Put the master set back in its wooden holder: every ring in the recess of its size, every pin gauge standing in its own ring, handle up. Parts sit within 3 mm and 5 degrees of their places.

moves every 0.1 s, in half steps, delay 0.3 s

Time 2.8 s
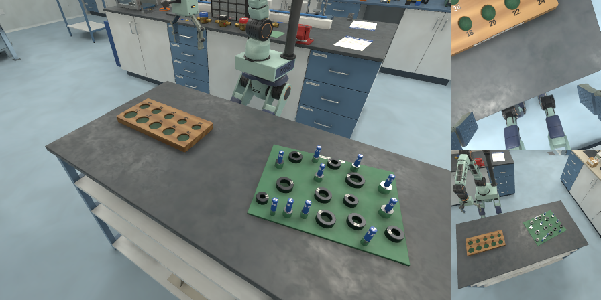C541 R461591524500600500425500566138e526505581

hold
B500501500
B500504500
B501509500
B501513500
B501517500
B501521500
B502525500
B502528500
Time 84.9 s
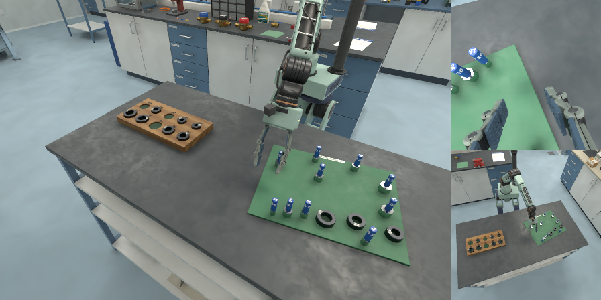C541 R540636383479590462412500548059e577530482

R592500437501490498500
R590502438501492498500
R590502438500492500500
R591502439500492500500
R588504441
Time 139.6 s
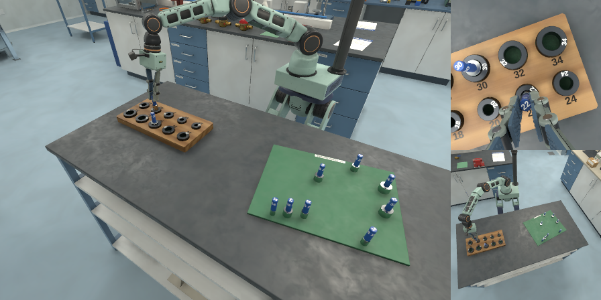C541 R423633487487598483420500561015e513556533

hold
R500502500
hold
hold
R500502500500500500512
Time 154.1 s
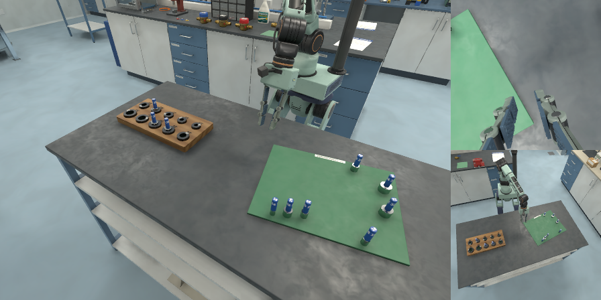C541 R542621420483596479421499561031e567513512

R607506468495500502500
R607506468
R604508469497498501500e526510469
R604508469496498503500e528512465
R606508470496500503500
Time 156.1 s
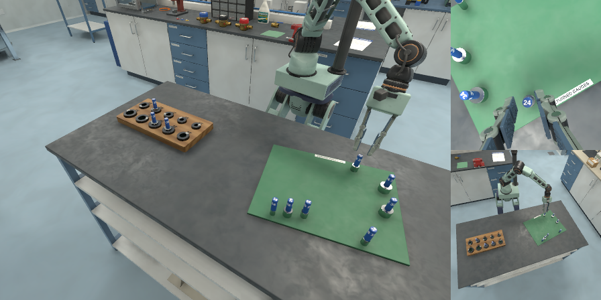C541 R613630399479594473421500561030e592523488

R500546500
R501530498
R500514500
hold
hold
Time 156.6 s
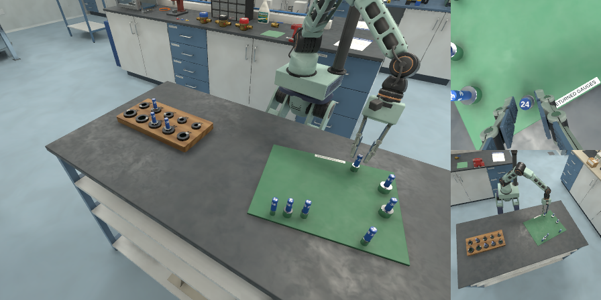C541 R613639400479594473421500561030e593526485

R500500500500500500470
hold
hold
hold
hold
hold
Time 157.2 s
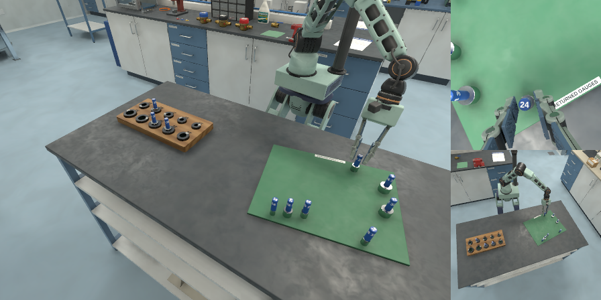C541 R612639400479594473421500561017e593526485

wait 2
R496490503
R490478506
R465472517e474478527
R438472529
R414476539
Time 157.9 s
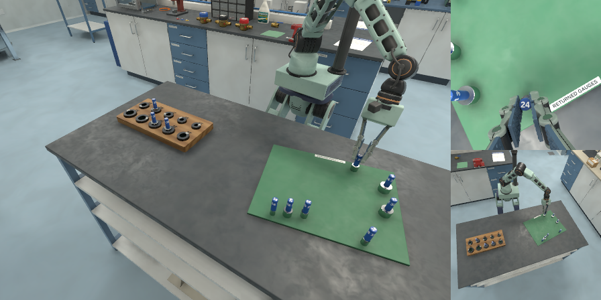C541 R612638400479594473420500561015e593524486

R406480546500504500500
R402486549500506500500
R400488548502506501500
R398488548502506501500
R400488548502506501500
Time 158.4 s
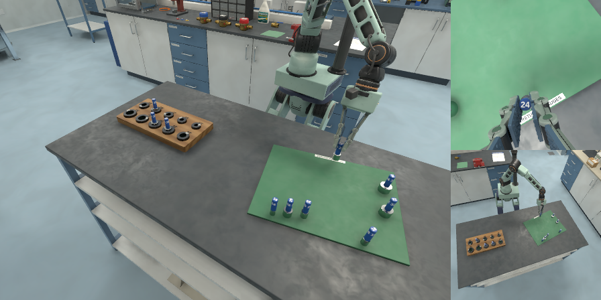C541 R592632409479594472421501562015e584515499

R399488549502506501500
R399488549502508501500
R399488549500508500500
R399488549500508500500
R399488549502508501500e478494536
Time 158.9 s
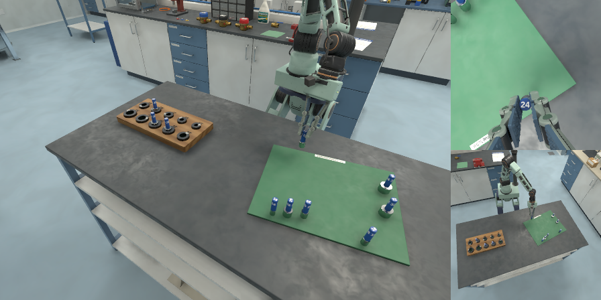C541 R565629422478594474425500566015e578510512

R400488548501508503500
R400490548499508502500
R400488548500508500500
R399488549502508501500
R400488548502508501500
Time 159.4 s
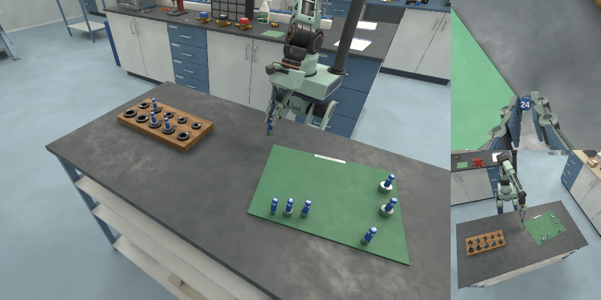C541 R538626436476594476430500571015e573508522

R400488548499508502500
R402488549499508502500
R400488548500508500500
R399488549502508501500
R399488549502508501500e457514520
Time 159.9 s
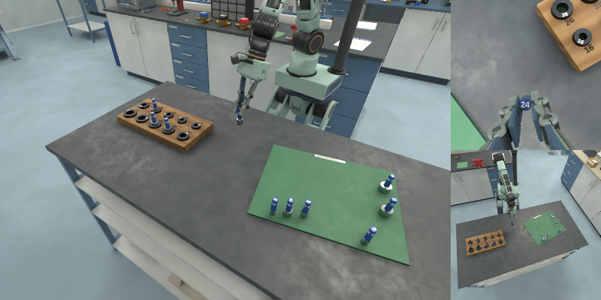C541 R510623449474594477435500576015e567509528

R403488547499508502500e454516520
R400488548499508502500e457516515
R400488548499508502500
R400490548500508500500
R400490548500508500500
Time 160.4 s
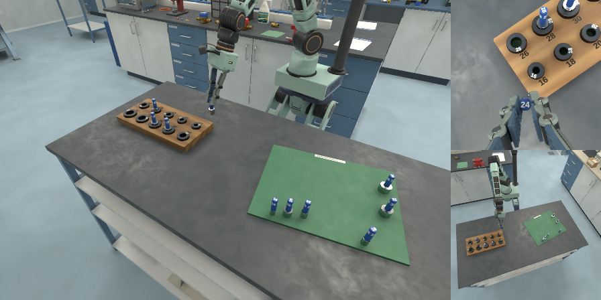C541 R483619462473594480441500581015e555513532

R400488548501508503500
R403488547501506503500
R400488548499506502500
R399490549499506502500
R399488549499506502500
